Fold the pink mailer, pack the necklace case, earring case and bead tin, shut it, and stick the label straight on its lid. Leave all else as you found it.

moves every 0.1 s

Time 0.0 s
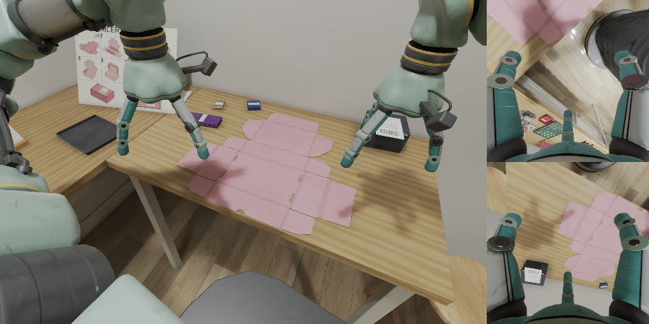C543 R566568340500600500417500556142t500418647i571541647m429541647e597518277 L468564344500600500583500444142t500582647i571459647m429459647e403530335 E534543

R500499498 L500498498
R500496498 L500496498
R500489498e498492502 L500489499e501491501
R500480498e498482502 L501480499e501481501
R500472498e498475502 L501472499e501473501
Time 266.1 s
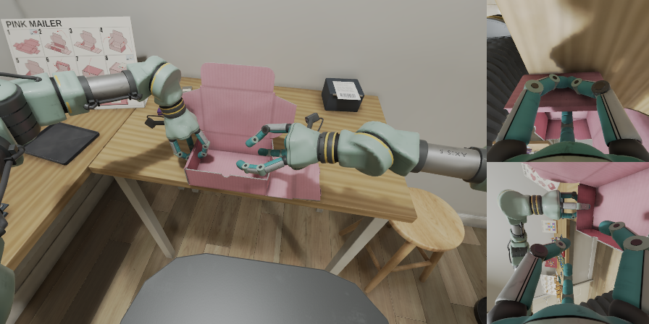C548 R506590350414535537510583445062t500496647i551529647m453527646e620562296 L466623374517598497470508595003t500505644i505497642m486490643e407553327 E508548

R483496499471512497500i495498500m505497500e481496518
R483498500472514497500i495498500m505497500
R484500501472515497500i496497500m504497500
R485503502473517497500i496497500m504497500
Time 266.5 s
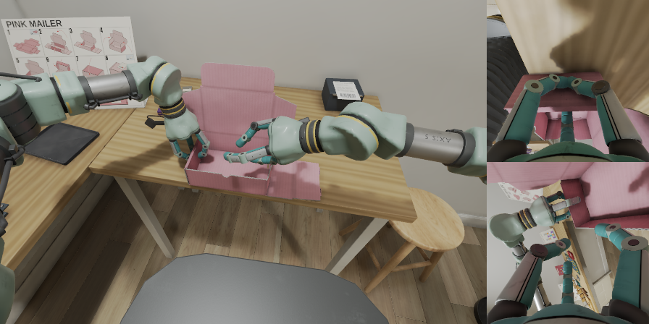C548 R501590350422551536502560420054t500496647i546527646m459524646e613561303 L466623374517598497470508595003t500505644i505497642m486490643e407553327 E508548

R486505503474518497500i496497500m504498500
R486506503474518496500i495498500m504498500
R485506503474518496500i495498500m504498500
R485506503474518496500i496498500m504498500e471487519
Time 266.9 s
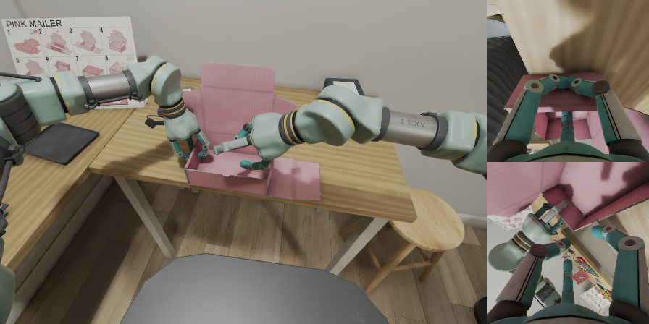C548 R496593351432565534485532407046t500496647i541524646m463521646e604559309 L466623374517598497470508595003t500505644i505497642m486490643e407553327 E508548

R485506502475519497500i496497500m504498500e469488518
R486506503475519497500i496497500m504498500e471488516
R486506503475519497500i496497500m504498500
R486507503474518497500i496498500m504498500
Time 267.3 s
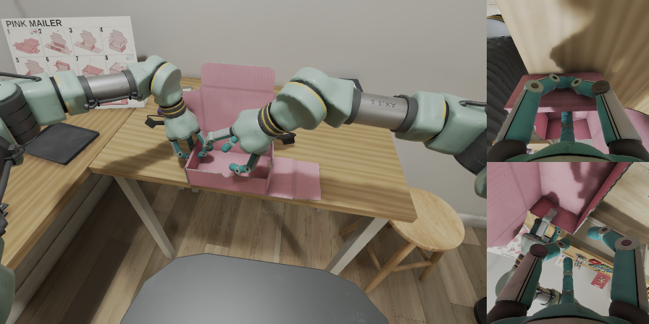C548 R492595352440575528466508406040t500496647i537521647m467519647e594555315 L466623374517598497470508595003t500505644i505497642m486490643e407553327 E508548

R486506503474518497500i496498500m504497500
R487506503476516497500i496498500m504497500
R489505503480514497500i496498500m504498500
R493503502485510498500i496498500m504498500
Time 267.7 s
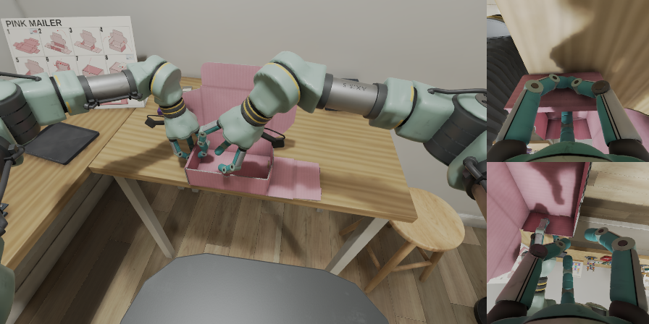C548 R487598352448584516448483416033t500496647i532519647m472516646e584553319 L467623374517598497470508595003t500505644i505497642m486490643e407553327 E508548

R496502501490507499500i496497500m504498500
Ri496497500m504498500
R500500500i496498500m504498500
Ri496498500m504498500
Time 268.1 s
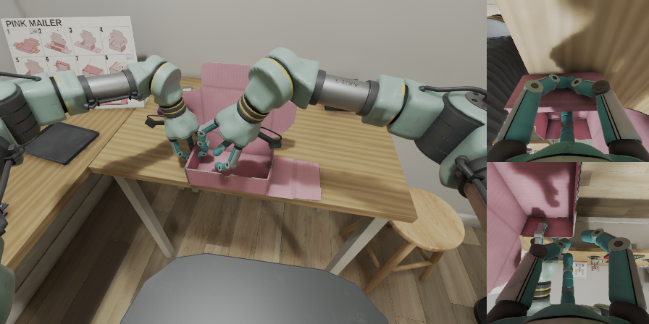C548 R486599353449586511443477421026t500496647i528516647m476514646e581553320 L467623374517598497470508595003t500505644i505497642m486490643e407553327 E508548

Ri496498500m504498500
Ri496498500m504497500
Ri496498500m504497500
Ri496498500m504497500
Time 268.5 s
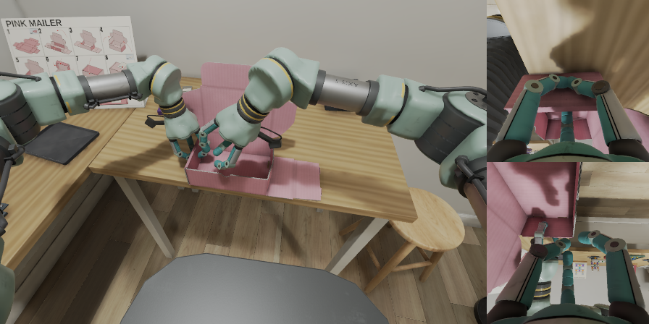C548 R486599353449586511443477421018t500496647i522513647m482510647e581553320 L467623374517598497470508595003t500505644i505497642m486490643e407553327 E508548

Ri496497500m504498500
Ri496497500m504498500
R499500500i496497500m504498500
R492503502i495498500m504498500
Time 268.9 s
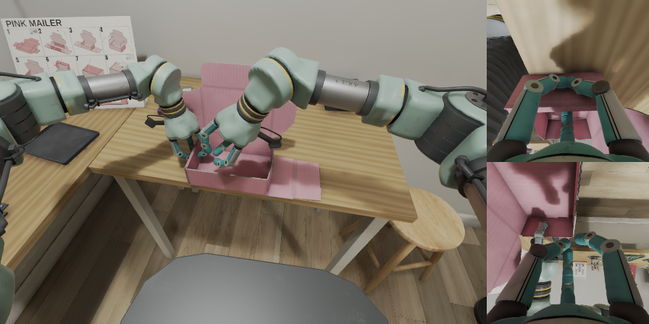C548 R486599353449586511443477421011t500496647i518510647m486508647e581553320 L467623374517598497470508595003t500505644i505497642m486490643e407553327 E508548

R483507504i495498500m505498500
R477509505i495498500m505497500
R474510506i495497500m505497500
R475510506i495497500m505497500
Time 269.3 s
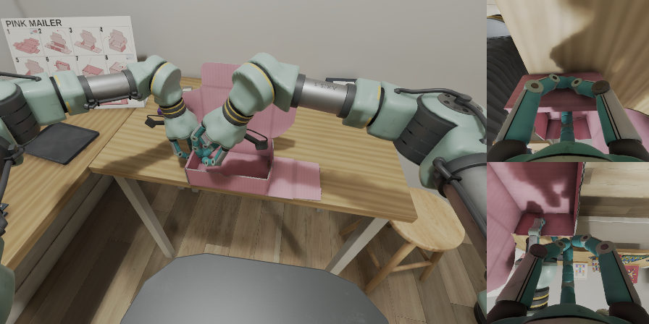C548 R478602355449586511443477421003t500496647i512507647m490506648e574555321 L467623374517598497470508595003t500505644i505497642m486490643e407553327 E508548

R475510506i495497500m506497499
R475510506i495497500m506497499
R476510505i495497500
R480508504i494496499
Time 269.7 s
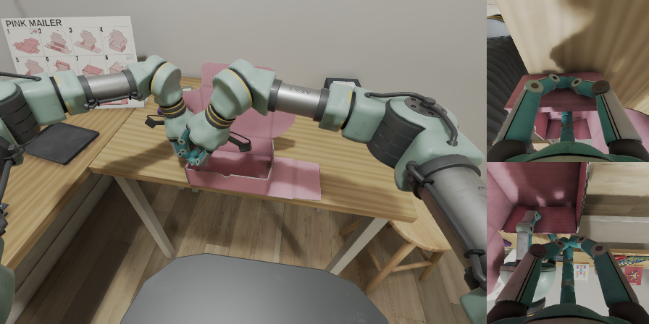C548 R470605357450586511443477421000t500495647i509505648m492505649e565557322 L467623374517598497470508595003t500505644i505497642m485490643e407553327 E508548

R485506503t500505498i494497497m508495496
R492503502500501500500t500504498i495497497m507496496
Ri496498497
hold
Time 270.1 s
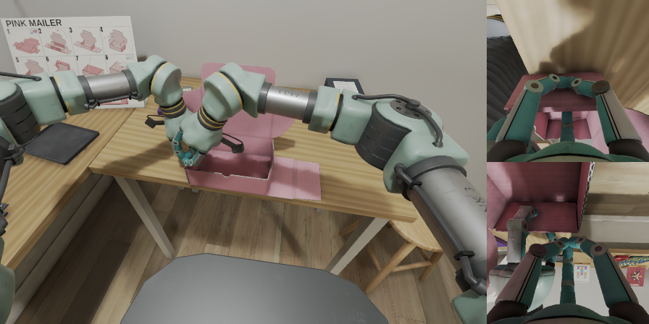C548 R466607357450586511442477422000t500495647i508505647m493504648e560558322 L467623374517598497470508595003t500505644i505497642m486490643e407553327 E508548

Rt500505498i495497497m507496496
Rt500504497i495497497
hold
hold
R502499500m507497496
hold
Rt500504498
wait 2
R502503499m506497497
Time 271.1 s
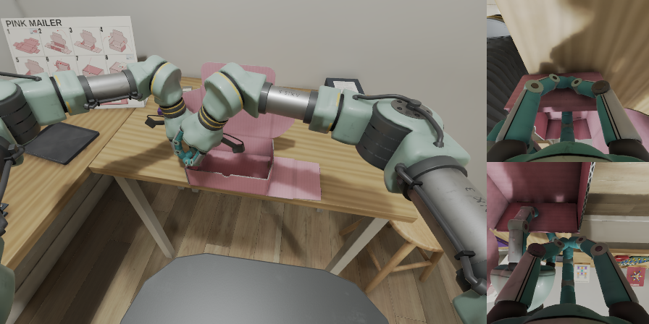C548 R466607358450586511442477422000t500494647i507504647m493504648e560558322 L467623374517598497470508595003t500505644i505497642m486490643e407553327 E508548

R502507499t500503498
R502509499m506498497
R501508500
R500507500 L501509498
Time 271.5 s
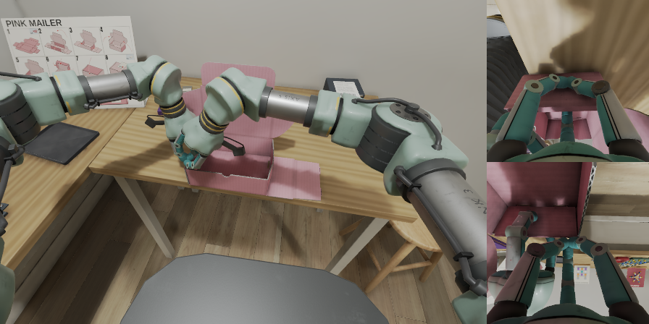C548 R467609357450586511442477422000t500494646i507505647m493504648e561559322 L467623374517598497470508595003t500505644i505497642m485490643e407553327 E508548

R500507500t500508496i491495494m511494493 L501508498
R499509500t500517490i480487485m523487483 L501507498
R499510500t500525483i471482473m533481470
R499511499t500524483i471481473m533481470 L501506498
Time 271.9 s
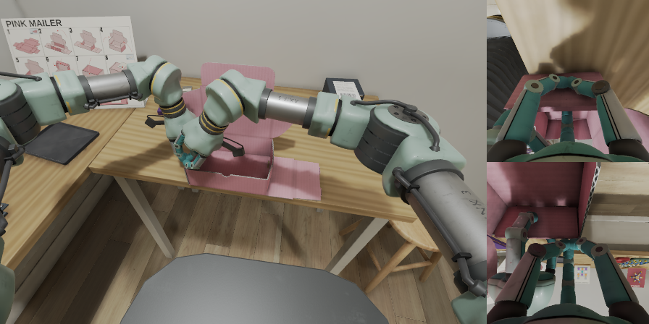C548 R466610358449585512443477422000t500497645i505506646m494505647e560560322 L467623374517598497470508595003t500505644i505497642m485490643e407553327 E508548

R499512499
Rm533480470
Rt500523485m533479470
hold
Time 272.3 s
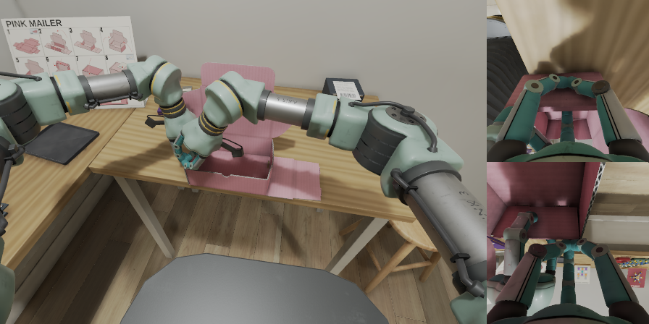C548 R466611358449585512443477421000t500498644i504507645m494505647e560561322 L466623374517598497470508595003t500505644i505497642m485490643e407553327 E508548

hold
hold
Rt500522484
R501510497
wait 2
R501505497
R502500497
R503496497
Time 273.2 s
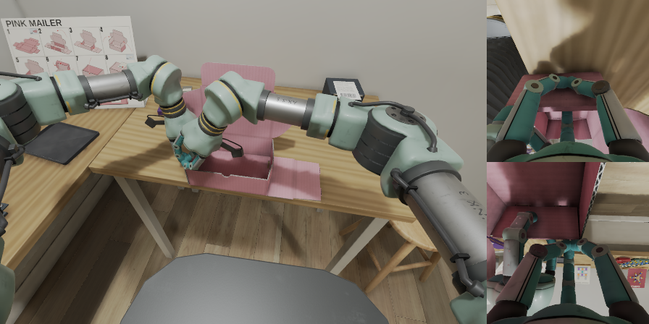C548 R466611358449585512443477422000t500499645i504507645m494506648e560561322 L467623374517598497470508595003t500505644i505497642m485490643e407552327 E508548

R504493497 L501506498
R505495498
R505498498
R504503499
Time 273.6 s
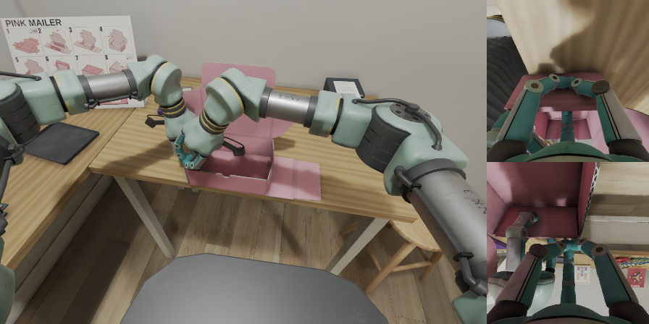C548 R467609357450586511442477422000t500498645i504507646m494505647e561559322 L467623374517598497470508595003t500505644i505497642m485490643e407552327 E508548

R502505499
R501507499
R501509499
R502511499
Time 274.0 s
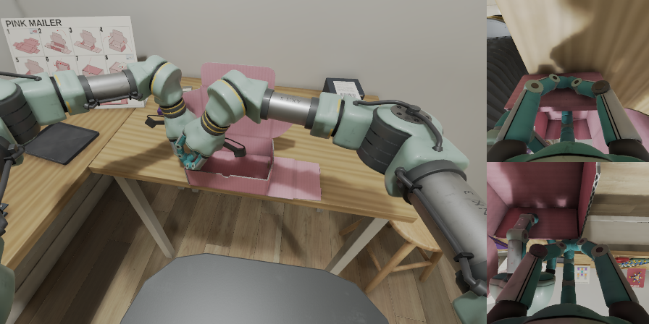C548 R467610358449585512443477421000t500499644i504507646m494506648e561560322 L467623374517599497470508595003t500505644i505497642m485490643e407552327 E508548

R501513498
R501513498
Rm533478469
hold
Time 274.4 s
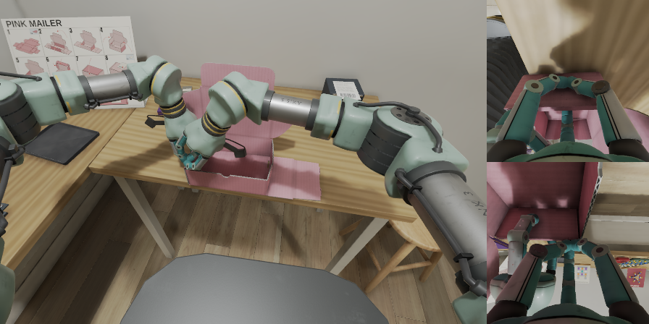C548 R467611358449585512443477421000t500499644i504508646m494506648e562561322 L466623374517599497470508595003t500505644i505497642m485490644e407553328 E508548

hold
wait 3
R500509498
R500506498
R500503498 L501504498
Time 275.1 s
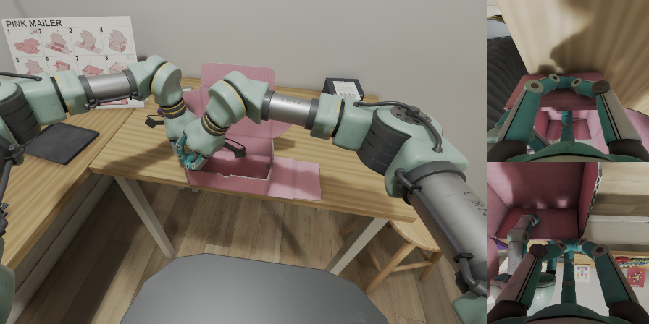C548 R467610358449585512443477422000t500499644i504508646m494506648e562561322 L467623374517599497470508595003t500505644i505497642m485490644e407553327 E508548

R500501498 L501502498
R500500498
R500501498
R501504498
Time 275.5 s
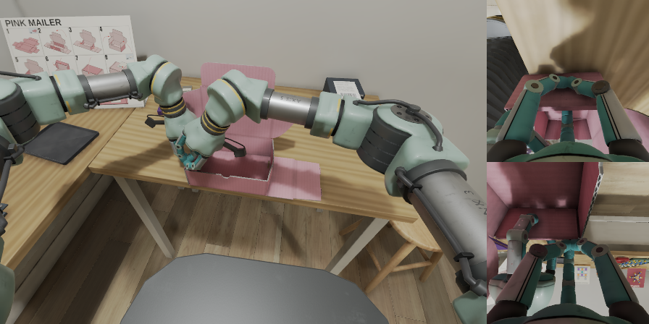C548 R467610357449586511442477422000t500499645i504507646m494506648e561560322 L467623374517599497470508595003t500505644i505497642m485490644e407552327 E508548

R501508498
R501511498
R501514498
R501514498
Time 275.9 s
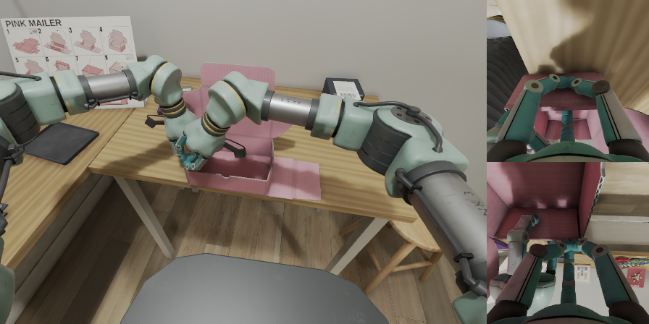C548 R467611358449585512443477421000t500499644i504508646m494506648e562561322 L466623374517599497470508595003t500505644i505497642m485490644e407552327 E508548

hold
hold
hold
hold
R500508498 L501501498
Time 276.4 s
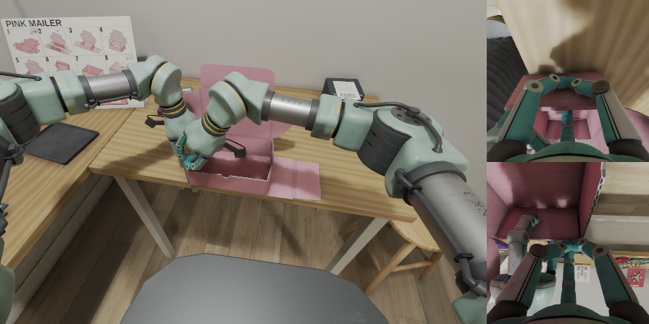C548 R467611358448585512443477421000t500500644i504508645m494506648e562561322 L466623374517599497470508595003t500505644i505497642m485490644e407552327 E508548

R500502498 L501499498
R500496498
R500491498
R500490498
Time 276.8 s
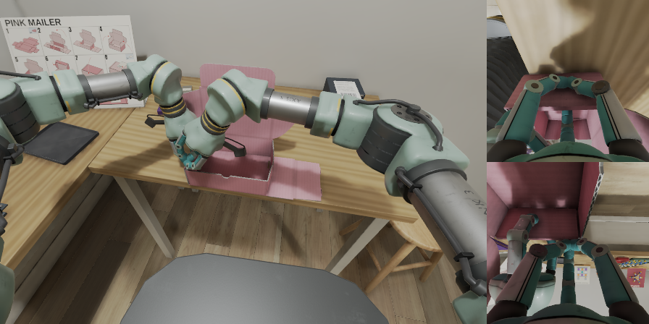C548 R467610357450586511442476422000t500498645i504507646m494505648e562560321 L467622373517599496470508595003t500505644i505497642m485490644e407552326 E508548

R500490498
hold
Lt500484490i482510487m518512489
L501499499t500486491i484509489m516511490
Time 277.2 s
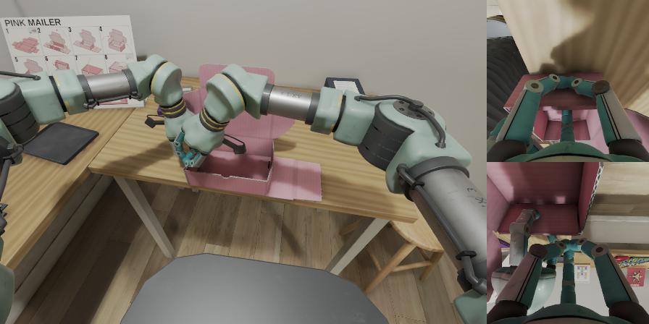C548 R467608357450586511442477422000t500498645i504507646m494505648e561558322 L467622373517599497470508595003t500505644i505497642m485490644e407552326 E508548

hold
Rt500518488i477483481m528483477 Lt500483489i481511486m519513488
Rt500511492i485487488m520487485 Lt500481487i479512483m522514485
Rt500505496i493492494m512492492 Lt500482488i480511485m520514486
R501499498t500500499i499497499m505496497 Lt500481487i479512483m522514485
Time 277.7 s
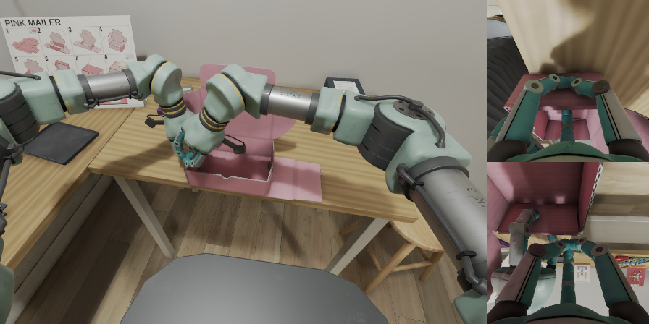C548 R467608357450586511442477422000t500497645i505506646m494505648e561558322 L467622373517599496470509595004t500505644i505497643m485490644e407552326 E508548

Rm506497497 Lt500479485i476513480m524516482
Rm506498497
R501499498
hold
hold
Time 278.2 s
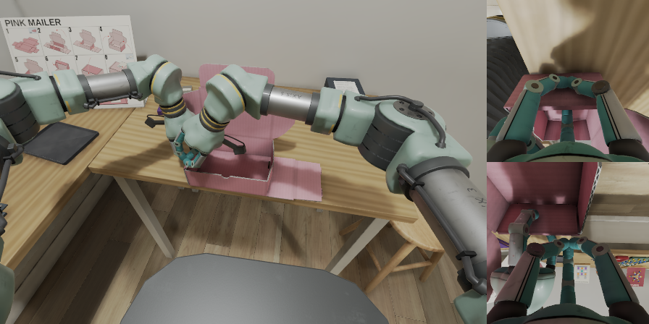C548 R467608357450586511442477422000t500494646i506506646m493505648e561558322 L467622373517599496470509595004t500505644i505497642m485490644e407552327 E508548

hold
R513488493t500500499i499499498m503499497
R527479487500501502500t500490500i507503500m495504499
R543476480501505507500t500481501i515508501m485510500
R552484474500509513500t500479501i517509501m483510500
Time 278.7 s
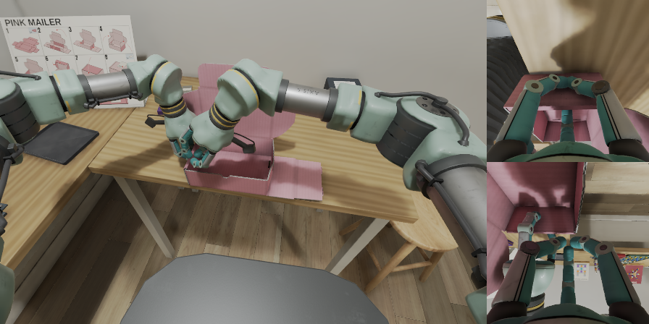C548 R474603353448584513442476423014t500485646i512509646m488508647e571556321 L467622373517599496470509595004t500505644i505497642m485490644e408552326 E508548

R559494469500514520500 Lt500481487i479512483m521514485
R562502466500516524500t500494500i506502500 L501499498t500479485i476513480m524516482
R564506463500518527500t500499500m498501500 L501499496t500481487i479512483m522514485
R563507462500518527500m499500500 L502499493t500484490i483510488m517512489
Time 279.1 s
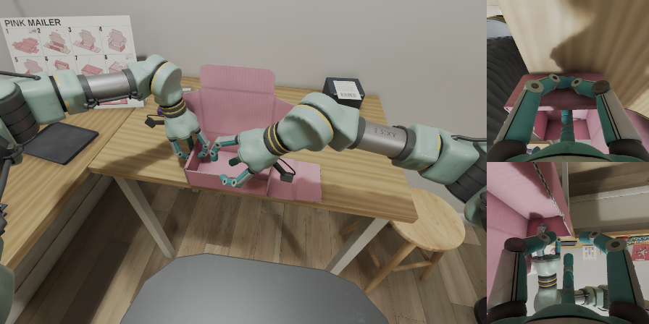C548 R494602343431568524437460434041t500471646i524514647m476515647e601572308 L467622373517599496470508595004t500505644i505497642m485490644e407552326 E508548

R562510463500518527500m500499500e573556416 L504499488t500485491i484509489m516511490
R559513464500518526500e562550408 L505499484t500484490i483510488m517512489
R556518466500517525500t500501500i499499500m501499500e552541403 L505499482t500481488i480511485m521513487
R554522467500516524500e542532402 L505498482t500482489i481511486m519512488
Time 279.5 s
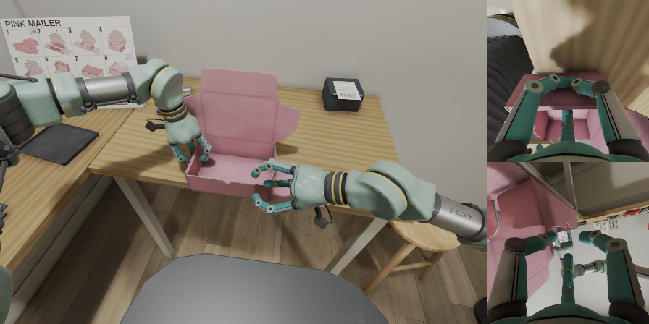C548 R515606332420545541440440448040t500472646i524514647m476514647e624590277 L468623369517599497470508595004t500505645i505497643m485490644e405552326 E508548

R552526469500516523500e533522404 L505498483t500485491i484509489m516511490
R550528470500516522500e525513409 L505498484
R549529470500515522500e516508415 L504498486
R548529470501515522500 L503498489
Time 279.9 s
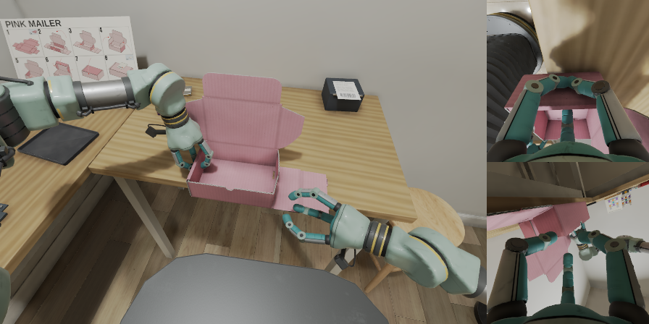C548 R532615322420523555449425458038t500473646i523513647m477514647e634596245 L470623364516599497470508595004t500505645i505497643m485490644e403552325 E508548

R548529471501516522500e507496437 L501499494
R545526473501515520500e505493452
R531518480501510514500e502495471
R515508489
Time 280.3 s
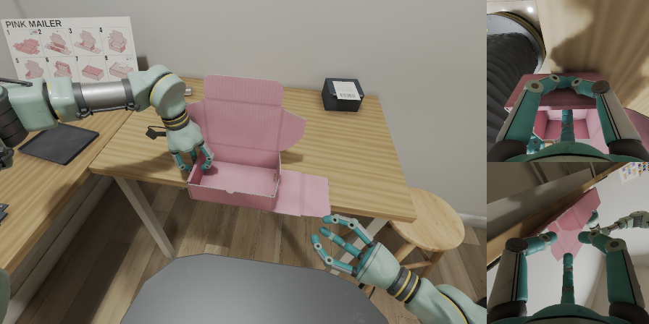C548 R548624314427505569462414466038t500473646i523513647m477514647e636594227 L470623363517599497470508595004t500505645i505497643m485490644e403553325 E508548

hold
hold
hold
hold
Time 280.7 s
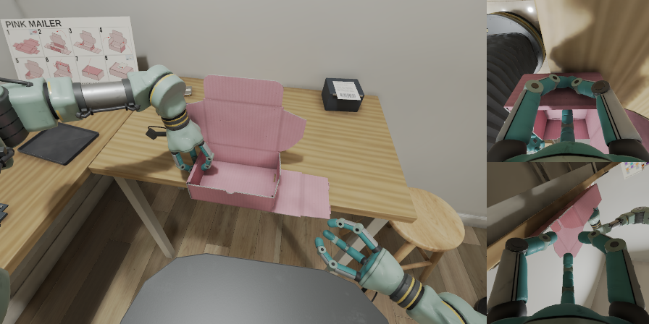C548 R549624313428503570463414465038t500473646i523513647m477514647e636594225 L470623363517599496470508595004t500505645i505497643m485490644e403553325 E508548

hold
R498499500
L499498498
R498498500
hold
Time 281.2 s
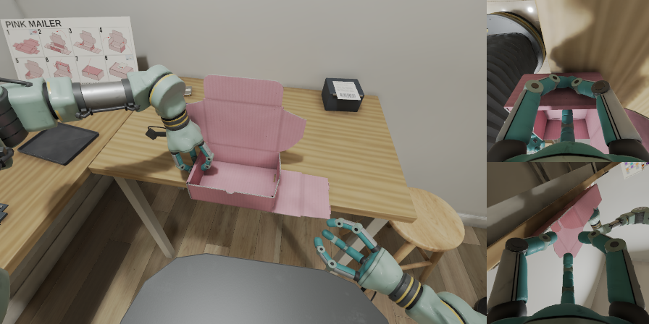C548 R549624313428503569463414466038t500473646i523513647m477514647e636594226 L470623362517599496470508595004t500505645i505497643m485490644e403553325 E508548

R499498499 L500498499
hold
hold
L500499499t500490493i488507492m513509492
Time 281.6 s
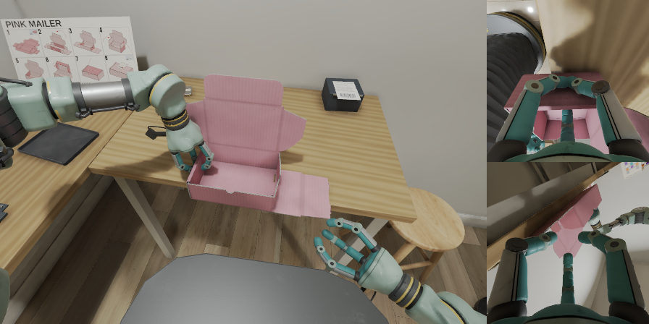C548 R549624313428503569463414465038t500473646i523513647m477514647e636594226 L470622362517599496470508595004t500505645i505497643m485490644e403552325 E508548

Lt500512500i508495501m497499499
L499500499t500535503i528484505m478489503
L499500499t500539503i534480505m472484503
L499500499t500529501i531482502m475486502
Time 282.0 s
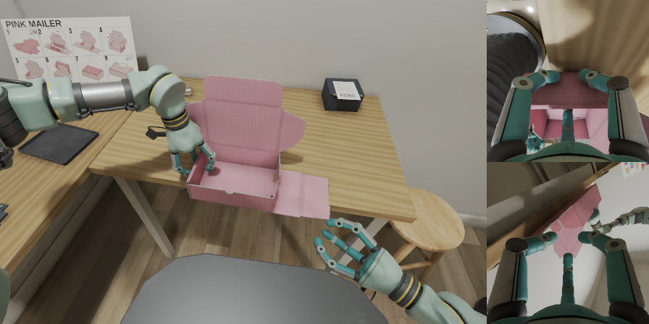C548 R549624313428503569463414465038t500473646i523513647m477514647e636594226 L470623362517599496470509595053t500536648i527485647m468482647e403553325 E508548

Lt500515499m487493500
Lt500507499i508495499m496497499
hold
L500499498501500501500
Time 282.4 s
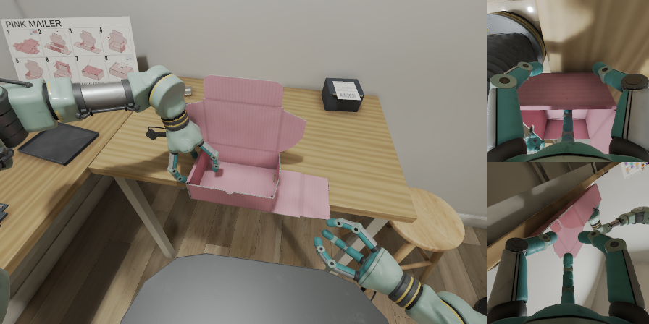C548 R549624313428503569463414465038t500473646i523513647m477514647e636594226 L470623362517599496470509595086t500551647i544475647m456474646e403553325 E508548

L501499498501500502500
L502499496501500503500
L502498496501499504500
L502498495501499504500
